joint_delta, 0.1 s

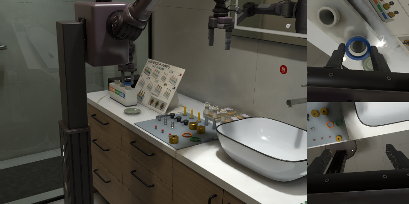R joints -22 139 31 102 -78 43 130, 460 -317 499, 0 0 -100, 0 -100 0, 110. L joints 90 83 -120 86 -61 2 -41, 378 533 152, 0 0 -100, 71 -71 0, 50. Torso joints 884. Base. Camera -519 -1685 746, 42 86 -29, 90 -44 0

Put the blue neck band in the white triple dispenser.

L497498499498504501500498 B500500500
